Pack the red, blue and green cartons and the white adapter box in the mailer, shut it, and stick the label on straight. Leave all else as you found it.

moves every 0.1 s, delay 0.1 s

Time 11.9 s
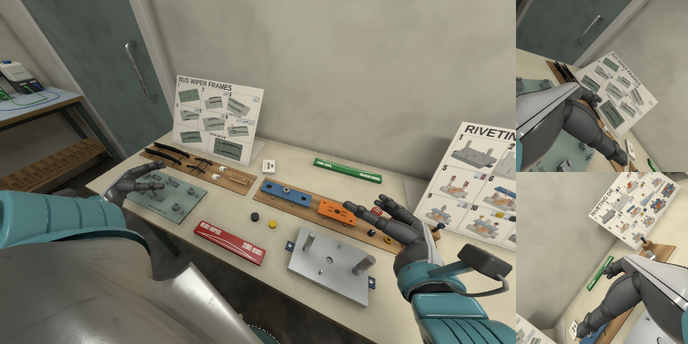C544 R556570304458514590587533535096t515488623i521606624m504606625e573607205 L430585340591504541541487410096t515512623i521394624m504394625e408583226 E539544

hold
E492499
E472498
E442495
E410493
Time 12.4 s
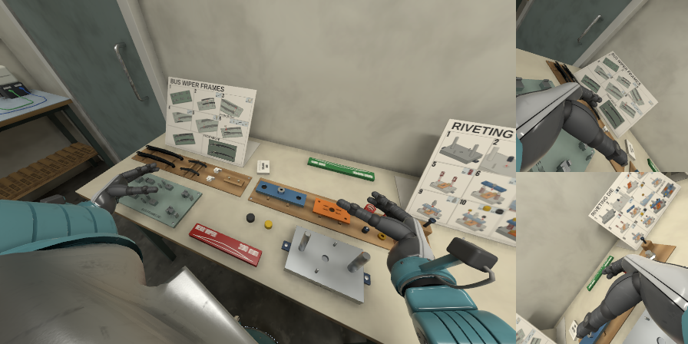C543 R548570309449514585583533544096t515488623i521606624m504606625e576607212 L419586332587504550550487414096t515512623i521394624m504394625e409583217 E533544

E381490
E360488
E349487
E348488
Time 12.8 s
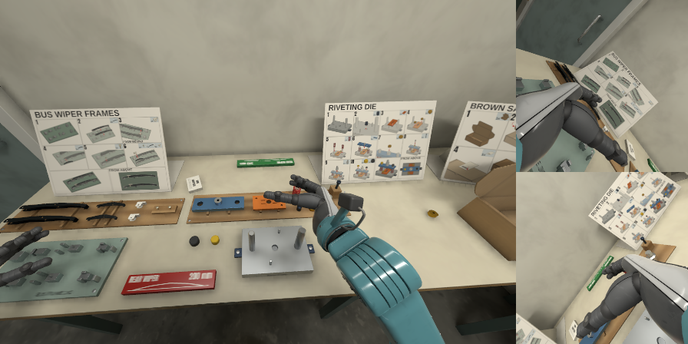C540 R500571322412514545547533582096t515488623i521606624m504606625e575608255 L379587272546504588588487454096t515512623i521394624m504394625e431584170 E501541

E358489
E376490
E404492
E437495
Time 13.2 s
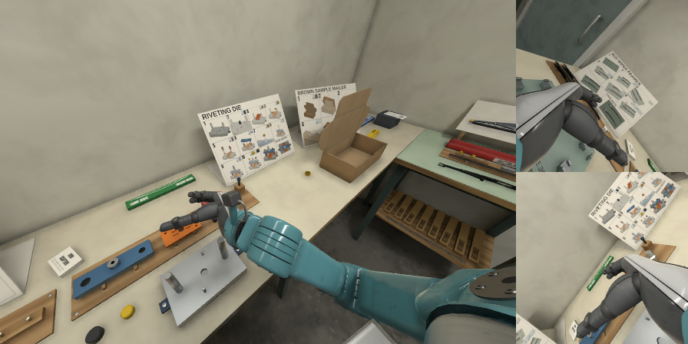C538 R451572306402514490496533594096t515488623i521606624m504606625e550609291 L376587200491504600599487509096t515512623i521394624m504394625e475585141 E468539

hold
hold
hold
hold
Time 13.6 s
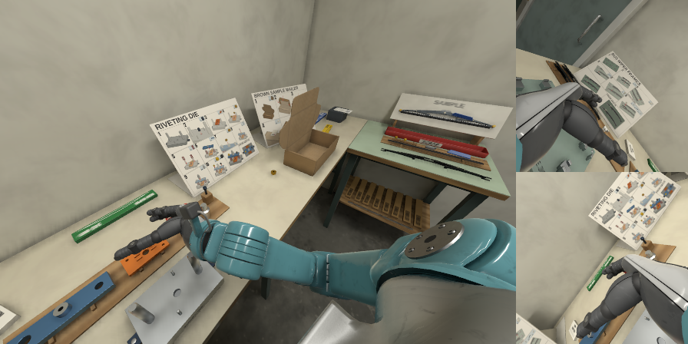C537 R443572300403514479485533593096t515488623i521606624m504606625e543609296 L380588186480504598597487520096t515512623i521394624m504394625e486585139 E462538

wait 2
R500500501 L500500502
R499502506503500496500 L498500515497503500500t500494501i500506501m500506500
R499504512507500492500 L496501531493507500500t500489501i500511501m500512500
R498506519511500488500 L493500548488510501500t500489503i500508502m500506500
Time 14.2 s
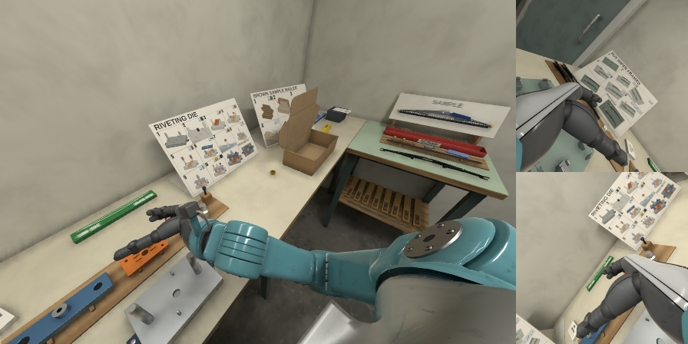C537 R443573302404518480486531594096t515488623i521606624m504606625e542608299 L380588190483507598598487518096t515509624i521398625m504397625e482584136 E462538

R497507524513499486500 L492499558486512501500t500498500i500501500m500501500e444470462
R497507526514498485500 L494498561486513502500t500498500i500502500m500503500e435476471
R497507525513498484500 L495497561487513503500t500489501i500508501m500506500e438504495
R497508525512498484500 L493494562486513503500t500501499i500500499m500503500e438526514
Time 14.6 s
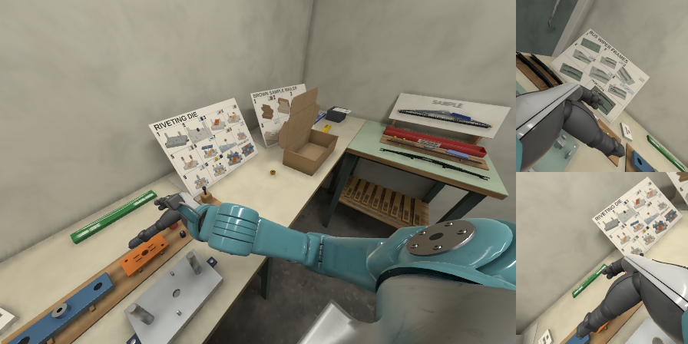C537 R442577312410541484489515598096t515488623i521606624m504606625e540601310 L378588214501526597600491502083t515502625i521404626m504403625e457577126 E462538

R497508525512497484500 L490492563485513504500t500495500i500502500m500502500e428525524
R497507521510497486500 L490490565485513505500t501483500i500511500m500506500e418511527
R498505516508497489500 L491490565486514505500t500502499i500499500m500499500
R499503509505498494500 L491490562487513506500i500497499m500498500
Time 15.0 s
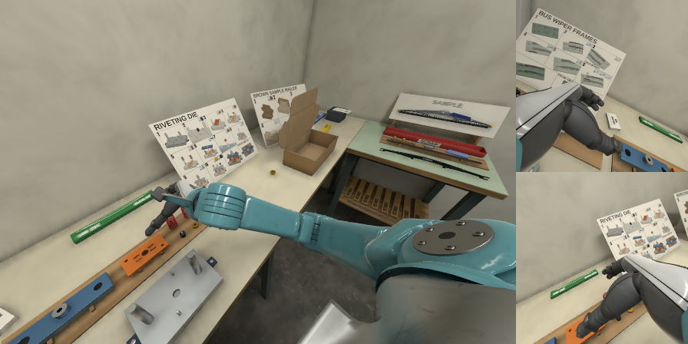C537 R441581321422561488487502599096t515488623i521606624m504606625e538595317 L375585241517545588599496483064t516490626i521413626m504409625e424582137 E462538

R499501504 L492489558488513506500
L494490551489511505500m500499500
L494493540491509504500i500499500
L495495527494506503500
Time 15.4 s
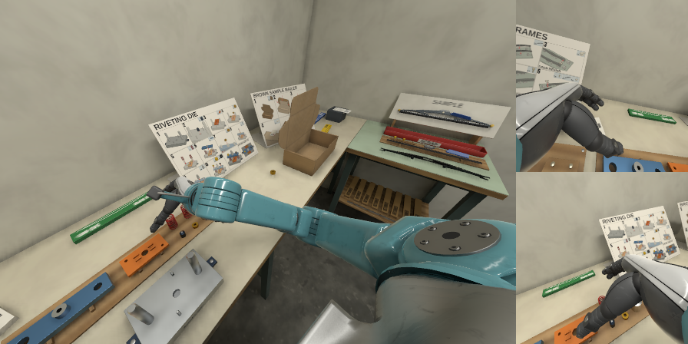C537 R441581323424564489486499599096t515488623i521606624m504606625e538594318 L372582263527561574594499467079t515500624i521406625m504406625e397567151 E462538

L498497514
hold
hold
hold
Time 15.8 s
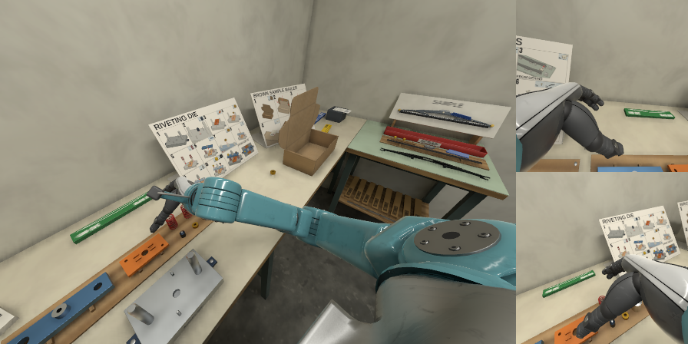C537 R441581323424564489486500599096t515488623i521606624m504606625e538594318 L371581268528564571593500463080t515501624i521406625m504406625e394566154 E462538

B500502497
B500512486
B501527468
R498500499500500499500 B502541452
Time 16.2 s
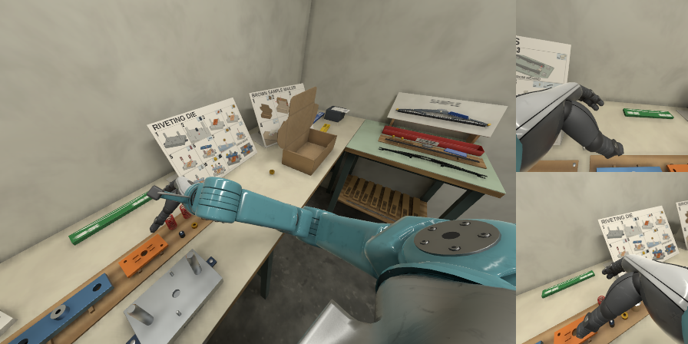C537 R440581323424564489486500599096t515488623i521606624m504606625e538594316 L371581268528564571593500463080t515501624i521406625m504406625e391566155 E462538

R498500499 L498501499500500500500 B502550442
B502552440
B503547444
B502538455
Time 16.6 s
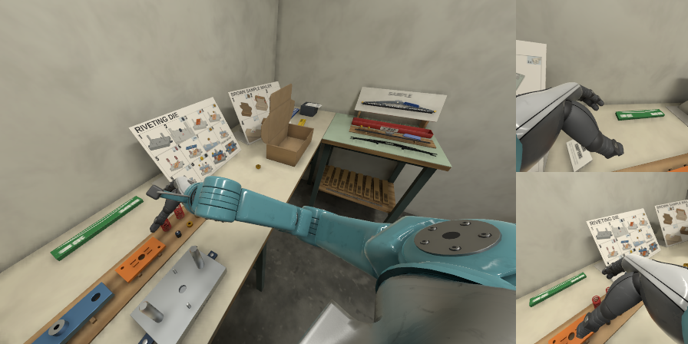C537 R441581323424565489486500599096t515488623i521606624m504606625e538594316 L371581269528564571593500463080t515501624i521406625m504406625e391566156 E462538

B501524471
B500509488
hold
L501500501
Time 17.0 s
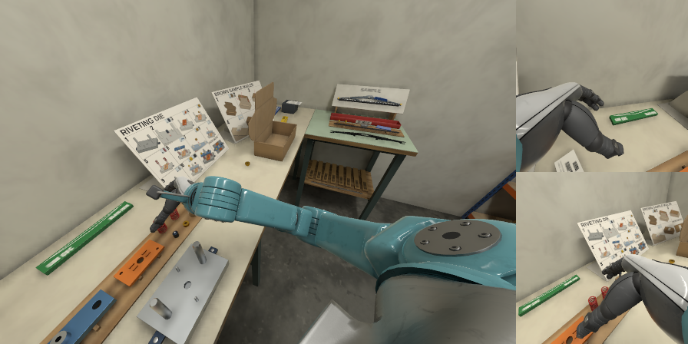C537 R441581323424565489486500599096t515488623i521606624m504606625e538594318 L371581269529564571593500463080t515501624i521406625m504406625e394566155 E462538

hold
hold
hold
hold
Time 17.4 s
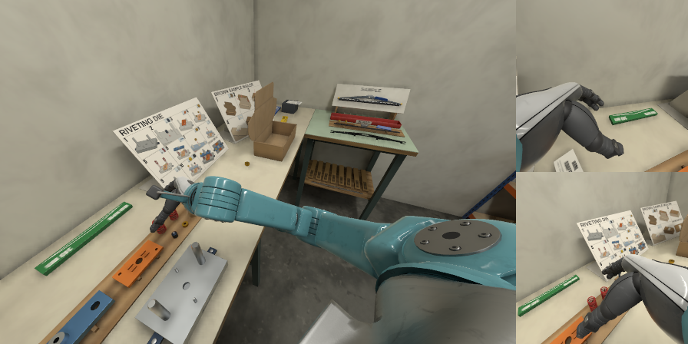C537 R441581323424565489486500599096t515488623i521606624m504606625e538594318 L371581268528564571593500463080t515501624i521406625m504406625e394566154 E462538

E510500
E534502
E567505
E598509
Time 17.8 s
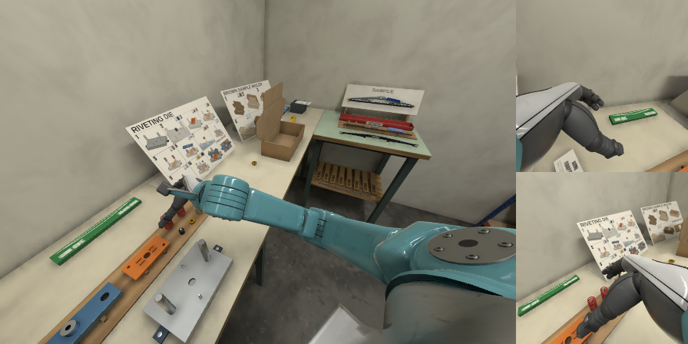C538 R452581330424565499498500600096t515488623i521606624m504606625e548594313 L377581284537564567588500452080t515501624i521406625m504406625e386566168 E469539

E619511
E625511
E614510
E588507
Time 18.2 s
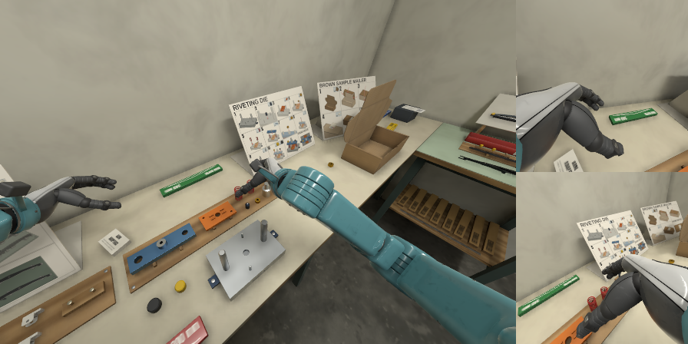C540 R508580341433565536548500588096t515488623i521606624m504606625e583593279 L419580339565564540553500415080t515501624i521406625m504406625e370565234 E498541

E553504
hold
hold
hold
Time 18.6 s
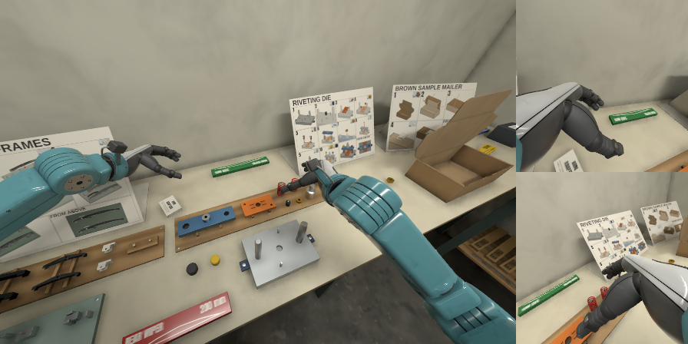C541 R527580338441565548563500578096t515488623i521606624m504606625e590593263 L440580352571564528536500407080t515501624i521406625m504406625e372565257 E509542

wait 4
Lt500502500i499498500m500507499
Lt500505500i497494500m500524491
Lt500509500i495491499m501544471
Lt500509499i495491498m502542456
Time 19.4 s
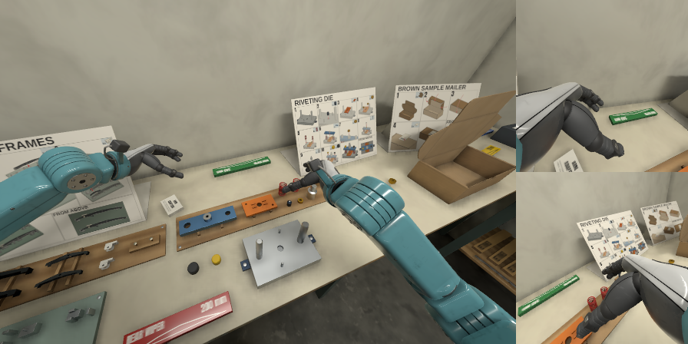C541 R528580338441565548563500578096t515488623i521606624m504606625e590593263 L440580352571564528536500407077t515504624i519401625m504422621e372565258 E509542

Lt500507499m502525463
Lm501508480
Lm500502493
Lm500501495
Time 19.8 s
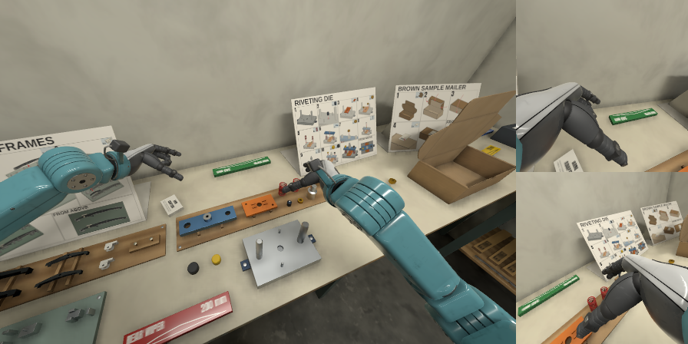C541 R528580338441565548563500578096t515488623i521606624m504606625e590593263 L440580352571564528536500407072t515512623i515394624m506456579e372565258 E509542

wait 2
Lm500500499
hold
Rm500498500
Ri498500500m500481499
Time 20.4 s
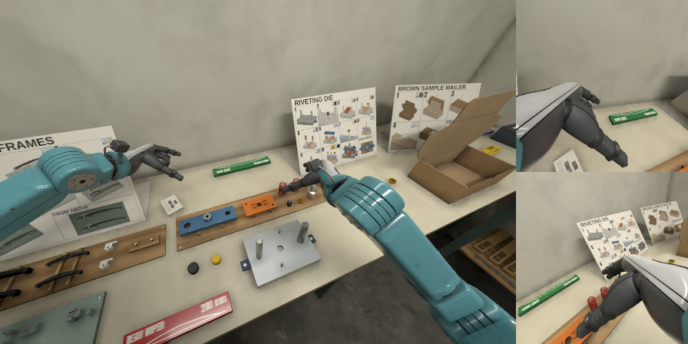C541 R528580338441565548563500578096t515488623i521606624m504606625e590593263 L440580352571564528536500407072t515513623i515394624m506457575e372565258 E509542

Ri496500500m500456485
Ri495500500m501444462
Rm502457456
Ri498500500m502481468
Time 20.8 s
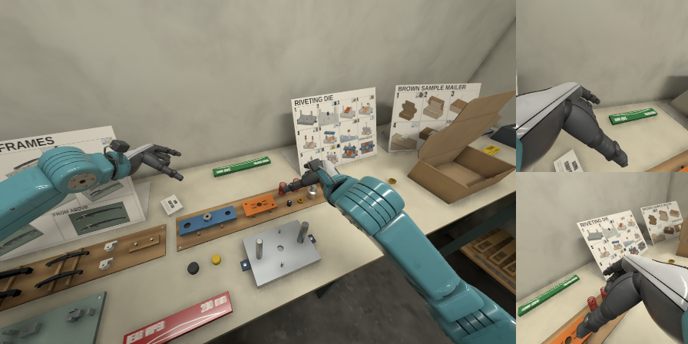C541 R528580338441565548563500578074t515488623i517605624m505548592e590593263 L440580352571564528536500407072t515513623i515394624m506457575e372565258 E509542

hold
Rm501498493
Rm500500495
hold
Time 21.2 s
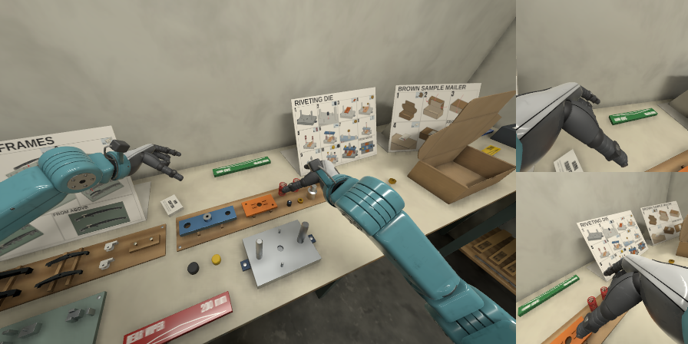C541 R528580338441565548563500578072t515488623i516605624m506543576e590593263 L440580352571564528536500407072t515513623i515394624m506457575e372565258 E509542

hold
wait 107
L508505509t500498501i500508502
L517509520t500492502i500511502
L526514531t500488501
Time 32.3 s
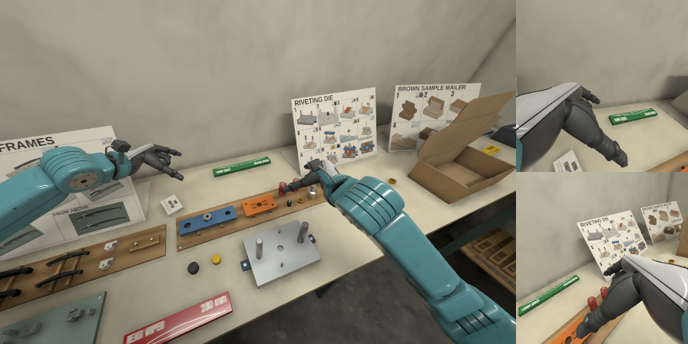C541 R528580338441565548563500578072t515488623i516605624m506544575e590593263 L442581355572564528536500407069t515512623i515398625m506457575e376569263 E509542

L532517537500500501500t500494501i500507501m500500499
L536518540t500484503i500518501m500500497
L537519541500500501500t501500500i500501500m500499500
L536521542t500502499i500496499m500500501
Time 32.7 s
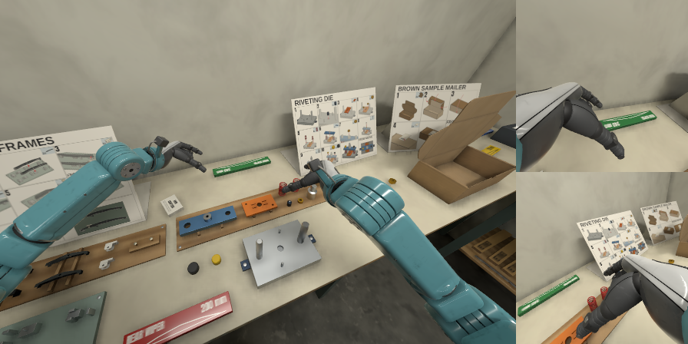C541 R528580338441565548563500578072t515488623i516605624m506544575e590593263 L456588370571565527536500407047t515498627i515414627m506457573e393581279 E509542

L535522542500499501500
L533522540500499502500t500501499i500498499
L530523536t500487502i500514501m500500498
L524521528t500499500i500499500m501500500
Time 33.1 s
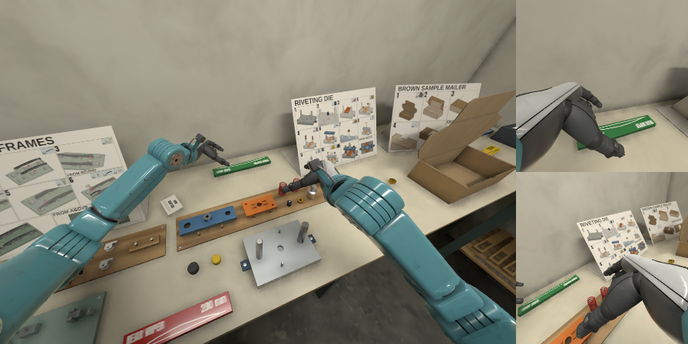C541 R528580338441565548563500578072t515488623i516605624m506544575e590593263 L470597387570567526535500406055t515502625i515407625m506457574e411584291 E509542

L517518520t500501499m501500500
L508511510m500500501
hold
hold
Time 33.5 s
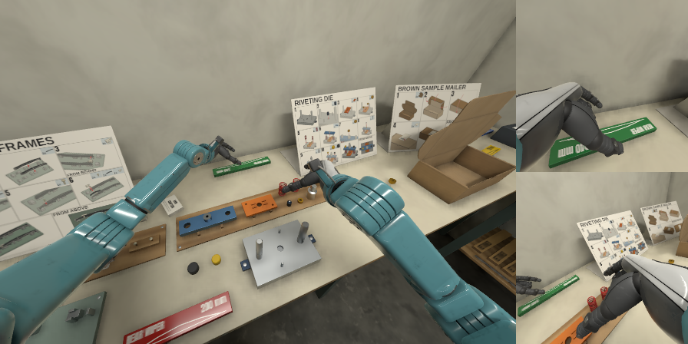C541 R528580338441565548563500578072t515488623i516605624m506544575e590593263 L477603394570567527536500407054t515500624i515406625m507457574e418584294 E509542

hold
hold
L504510503t500493500i500506500
L509520505500500501500t500488500i500511500
L511525505t500488500i500512500
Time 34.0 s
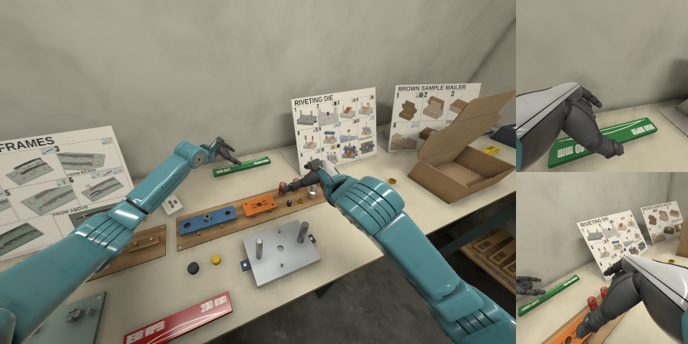C541 R528580338441565548563500578072t515488623i516605624m506544575e590593263 L478606395569567527536500407050t515498624i515409625m506457574e421585295 E509542

L509524504t500489500i500509500m500500499
L507523503t500499500i500501500m500499500
L506520502t500496500i500505500m500500499
L503512501t500501500i499500500m500500501
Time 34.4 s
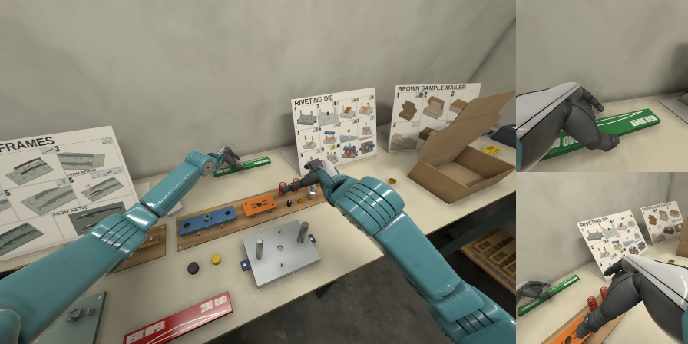C541 R528580338441565548563500578072t515488623i516605624m506544575e590593263 L481616397569567527536500407035t515487624i515418625m506456574e426587295 E509542

Li500501500
L499501500i500498500
hold
hold
L500501500
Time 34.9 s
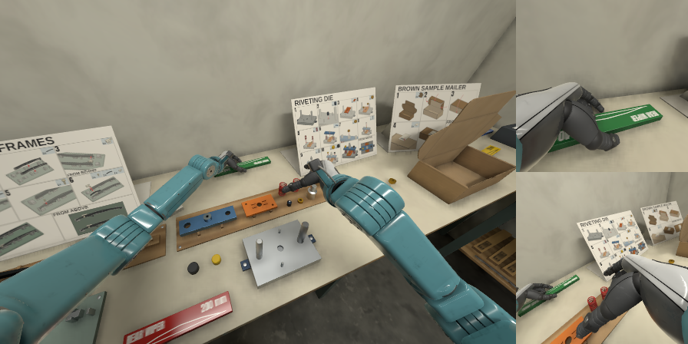C541 R528580338441565548563500578072t515488623i516605624m506544575e590593263 L482618397569567527536500407034t516487624i515419625m506456575e426587295 E509542

L500502500t499500500
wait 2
Lt499495500i500505500
L500500500
hold
Lt499496500i500505500
Lt499496500i500505500
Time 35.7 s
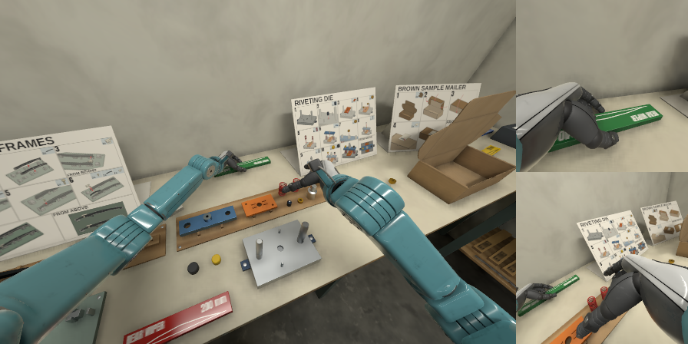C541 R528580338441565548563500578072t515488623i516605624m506544575e590593263 L482618397569567527536500407028t516483624i515424626m506456575e426587295 E509542

Lt499496500i500505500
Lt499496500i500505500
Lt499496500i500505500
Li500504499m500500499
Lt500490498i501510497m500500497
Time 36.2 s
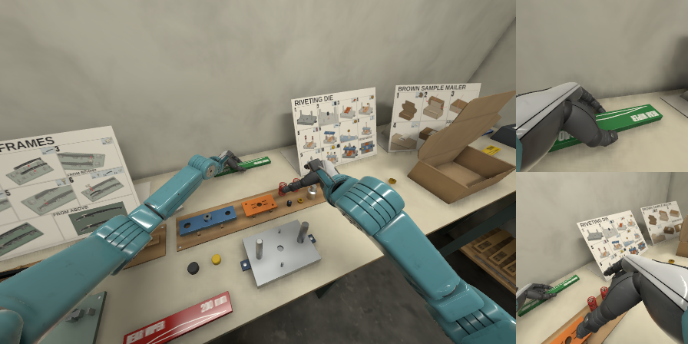C541 R528580338441565548563500578072t515488623i516605624m506544575e590593263 L482618397569567527536500407023t516481625i515429626m506456575e426587295 E509542

L500499500
L498489498t500492498i501507498m500500497e493497501
L495477494t500491498i501508499m500500497e486496499
L490468482t501490499i501509499m500500497e475500492
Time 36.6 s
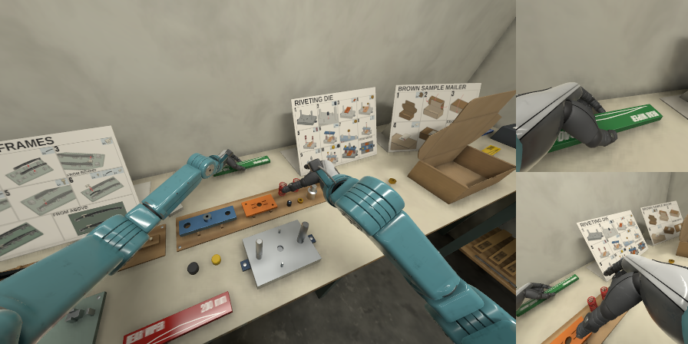C541 R528580338441565548563500578072t515488623i516605624m506544575e590593263 L481613396569567527536500407022t515480624i516429625m506456571e423586294 E509542

L484466470m500500497
L480463462t501489498i501512497m500500497
L481460459500500499500t501487497i501513497m500500497
L484459457t501485497i501515497m500500497
